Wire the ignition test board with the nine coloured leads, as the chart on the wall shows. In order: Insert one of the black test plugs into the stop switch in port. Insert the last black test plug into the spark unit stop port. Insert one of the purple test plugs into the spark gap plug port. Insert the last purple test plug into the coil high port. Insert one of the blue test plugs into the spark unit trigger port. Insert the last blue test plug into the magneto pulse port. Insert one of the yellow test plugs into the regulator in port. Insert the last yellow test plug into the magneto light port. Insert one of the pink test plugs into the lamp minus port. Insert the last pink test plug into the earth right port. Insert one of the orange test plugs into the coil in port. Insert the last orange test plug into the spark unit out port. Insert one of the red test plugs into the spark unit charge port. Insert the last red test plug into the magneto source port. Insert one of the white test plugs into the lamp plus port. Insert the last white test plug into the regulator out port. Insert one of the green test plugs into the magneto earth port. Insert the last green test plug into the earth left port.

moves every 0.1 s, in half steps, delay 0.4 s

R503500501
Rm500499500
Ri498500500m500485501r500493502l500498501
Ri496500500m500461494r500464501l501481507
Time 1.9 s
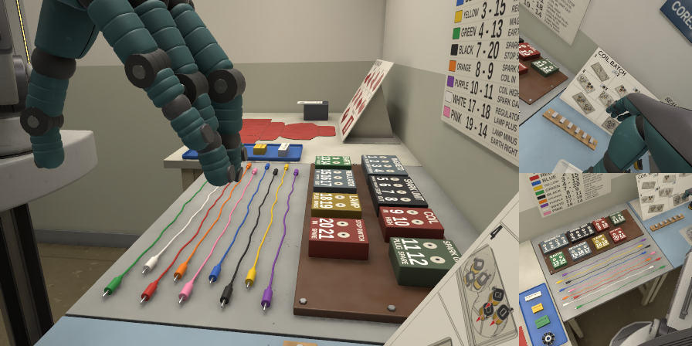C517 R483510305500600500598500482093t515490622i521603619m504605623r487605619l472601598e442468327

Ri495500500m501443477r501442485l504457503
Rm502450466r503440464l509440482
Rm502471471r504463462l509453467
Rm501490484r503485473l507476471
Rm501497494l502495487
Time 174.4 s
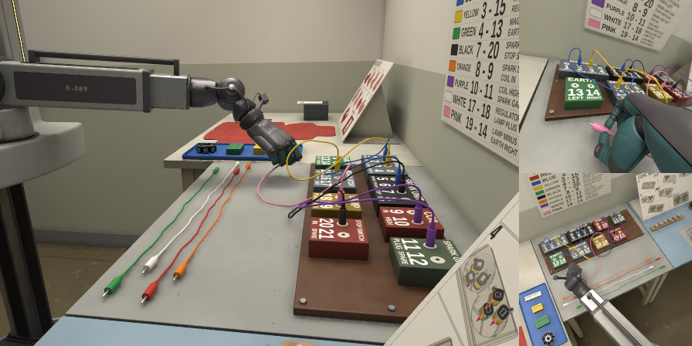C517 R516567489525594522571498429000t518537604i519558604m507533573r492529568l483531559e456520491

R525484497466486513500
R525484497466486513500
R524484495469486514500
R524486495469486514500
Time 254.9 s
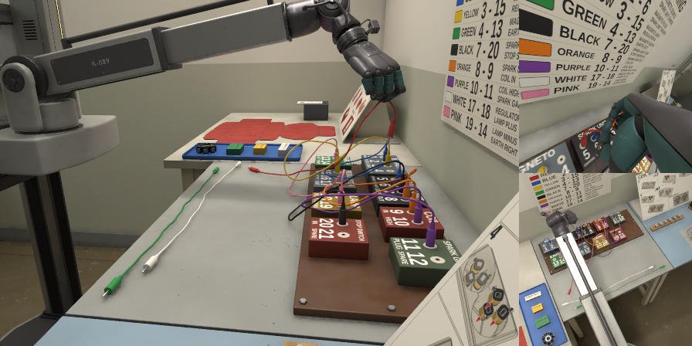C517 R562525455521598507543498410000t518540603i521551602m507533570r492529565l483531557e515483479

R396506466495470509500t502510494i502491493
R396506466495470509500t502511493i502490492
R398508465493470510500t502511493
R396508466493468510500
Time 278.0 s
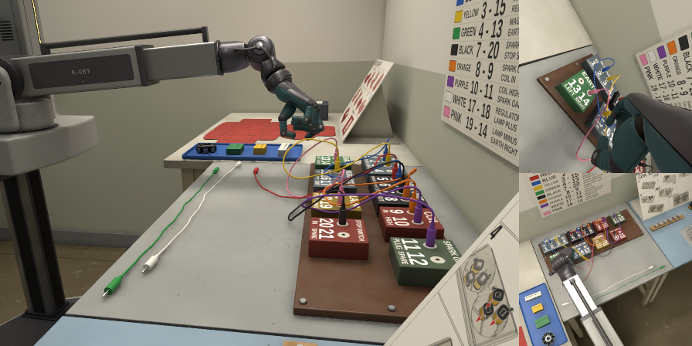C517 R521549478488593466599507484006t518530604i518565605m506536587r491531578l482533570e475502498

R457534526537496494500
R457534526536496492500
R457532526536496492500
R459532525537496494500
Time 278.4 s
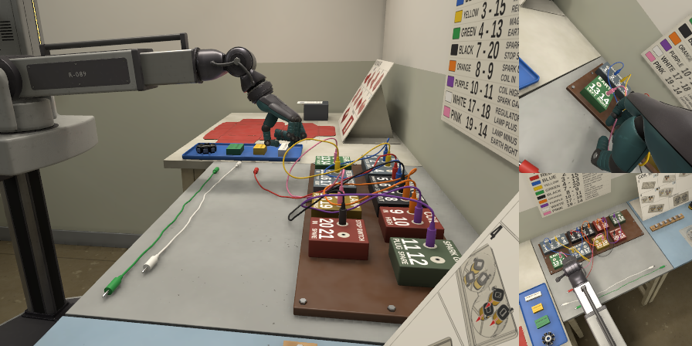C517 R511556486494600493599506490006t518530604i518565605m506536587r491531578l482532570e463506491

R464530523533498496500
R469528519529498496500
R474522514522498496500
R483514510516498497500
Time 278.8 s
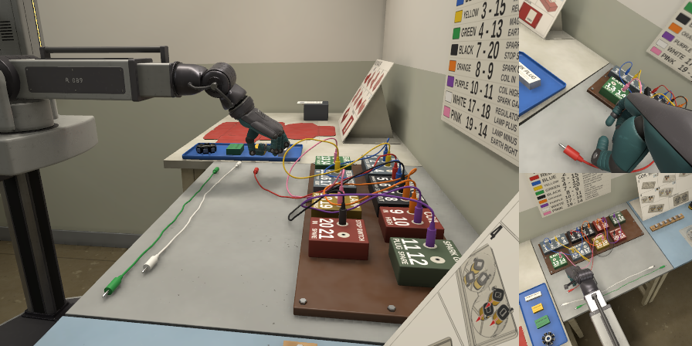C517 R502563493499598519600502494006t518530604i518565605m506536587r491531578l482532570e451513486

R492508506
hold
hold
hold
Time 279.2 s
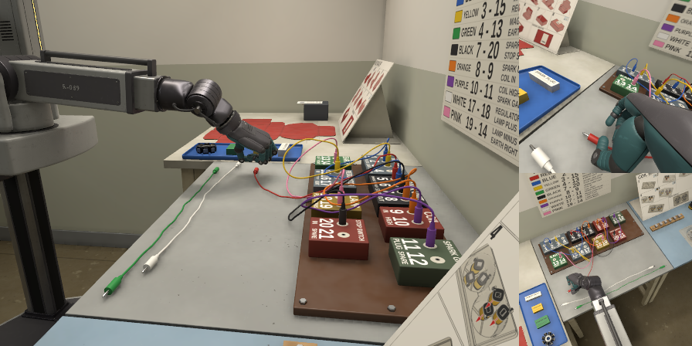C517 R495568498501593538600500496006t518530604i518565605m506536587r491531578l482532570e443521482

R501510497498504501500
R501522497498510501500
R501530497498510501500
R501534497496508500500
R501530497
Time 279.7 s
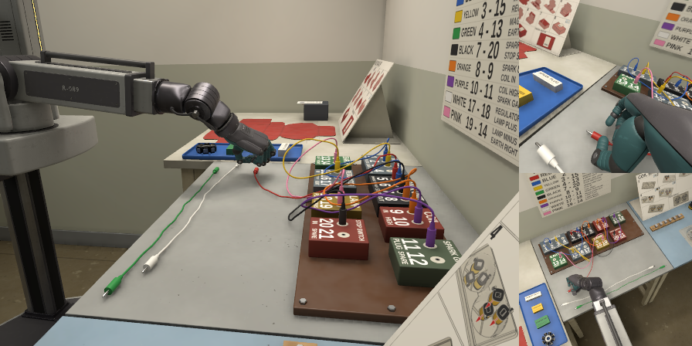C517 R495569498502592540600500496006t518530604i518565605m506536587r491531578l482533570e441522481

R501522497
R501514497
Rt500503500i500497500
R502510499501500502500t499504501i500496500
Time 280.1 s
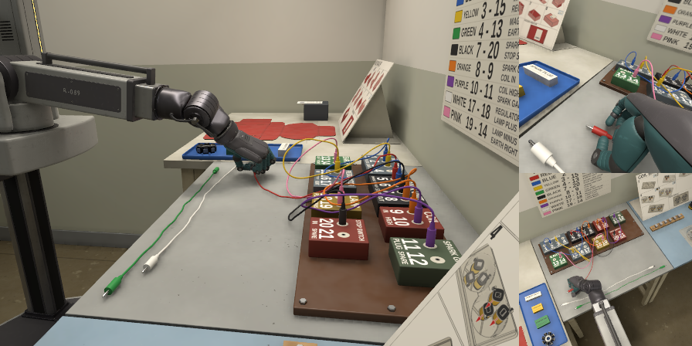C517 R495575498504593538599500490006t518530604i518565605m506536587r491531578l482533570e440527483

Rt499504501
R500510500t499503501i500497500
Ri500497500
Rt498502501i500497500
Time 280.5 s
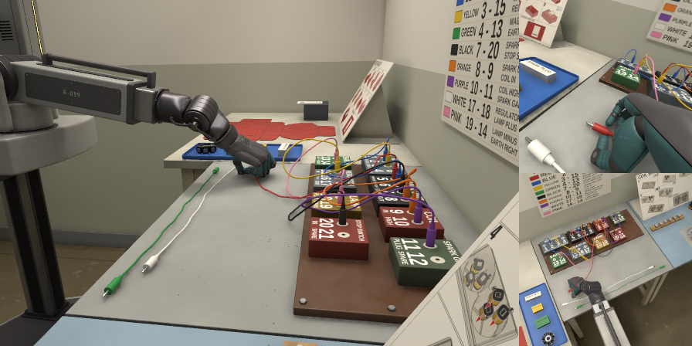C517 R495576498505593537599499489005t518531603i519564604m506536587r491531578l482533570e440528483

Rt499499501i500501501
Rt499501500i500499500m500499498r500500498l501500499
Rt499504499i501496498m500498496r500499496l501499496
Rt499506499i501494498m500498496
